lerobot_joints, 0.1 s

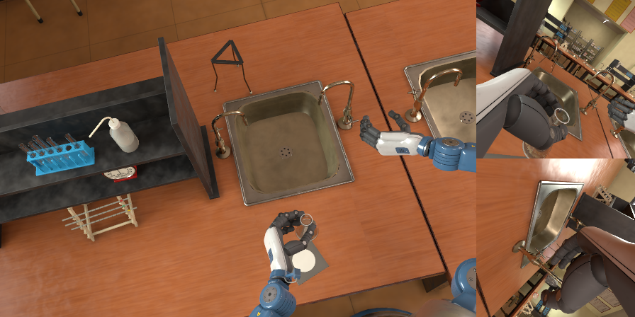R joints 79 121 -87 138 34 -27 -33, 518 -659 183, 68 -68 -27, 62 73 -29, 61, tips 21 26 177, 30 107 178, 6 110 178, -18 108 173, -39 111 155. L joints 78 34 -87 126 27 -33 132, 559 -209 186, -22 -90 -38, -97 25 -1, 28, tips 21 -40 176, 29 -89 178, 6 -90 178, -17 -85 173, -40 -88 156. Torso joints 183. Camera 358 169 1611, 32 -29 -90, -83 -55 -12
{"right_j1.pos": 79.0, "right_j2.pos": 121.2, "right_j3.pos": -87.0, "right_j4.pos": 138.1, "right_j5.pos": 34.0, "right_j6.pos": -26.9, "right_j7.pos": -33.1, "right_grip.pos": 45, "right_thumb_x.pos": 21.4, "right_thumb_y.pos": 25.9, "right_thumb_z.pos": 176.8, "right_index_x.pos": 30.3, "right_index_y.pos": 106.9, "right_index_z.pos": 178.2, "right_middle_x.pos": 5.8, "right_middle_y.pos": 109.9, "right_middle_z.pos": 178.1, "right_ring_x.pos": -17.6, "right_ring_y.pos": 107.6, "right_ring_z.pos": 172.9, "right_little_x.pos": -39.5, "right_little_y.pos": 111.1, "right_little_z.pos": 154.9, "left_j1.pos": 77.7, "left_j2.pos": 33.7, "left_j3.pos": -87.2, "left_j4.pos": 125.8, "left_j5.pos": 26.7, "left_j6.pos": -32.6, "left_j7.pos": 131.5, "left_grip.pos": 21, "left_thumb_x.pos": 21.2, "left_thumb_y.pos": -39.7, "left_thumb_z.pos": 176.5, "left_index_x.pos": 29.0, "left_index_y.pos": -89.3, "left_index_z.pos": 177.6, "left_middle_x.pos": 6.5, "left_middle_y.pos": -89.6, "left_middle_z.pos": 177.8, "left_ring_x.pos": -17.3, "left_ring_y.pos": -84.7, "left_ring_z.pos": 172.7, "left_little_x.pos": -39.6, "left_little_y.pos": -87.6, "left_little_z.pos": 155.5, "t1.pos": 182.8}

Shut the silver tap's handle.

{"right_j1.pos": 78.9, "right_j2.pos": 121.2, "right_j3.pos": -87.0, "right_j4.pos": 138.1, "right_j5.pos": 34.1, "right_j6.pos": -27.0, "right_j7.pos": -33.1, "right_grip.pos": 45, "right_thumb_x.pos": 21.3, "right_thumb_y.pos": 26.4, "right_thumb_z.pos": 176.8, "right_index_x.pos": 30.3, "right_index_y.pos": 107.1, "right_index_z.pos": 178.2, "right_middle_x.pos": 5.8, "right_middle_y.pos": 106.9, "right_middle_z.pos": 178.1, "right_ring_x.pos": -17.6, "right_ring_y.pos": 107.7, "right_ring_z.pos": 172.9, "right_little_x.pos": -39.4, "right_little_y.pos": 111.1, "right_little_z.pos": 154.8, "left_j1.pos": 79.4, "left_j2.pos": 39.6, "left_j3.pos": -89.3, "left_j4.pos": 129.8, "left_j5.pos": 28.7, "left_j6.pos": -28.2, "left_j7.pos": 129.9, "left_grip.pos": 10, "left_thumb_x.pos": 22.7, "left_thumb_y.pos": -57.5, "left_thumb_z.pos": 171.6, "left_index_x.pos": 28.6, "left_index_y.pos": -78.1, "left_index_z.pos": 174.4, "left_middle_x.pos": 6.0, "left_middle_y.pos": -84.4, "left_middle_z.pos": 175.8, "left_ring_x.pos": -17.2, "left_ring_y.pos": -83.4, "left_ring_z.pos": 172.3, "left_little_x.pos": -39.5, "left_little_y.pos": -87.6, "left_little_z.pos": 155.5, "t1.pos": 182.6}
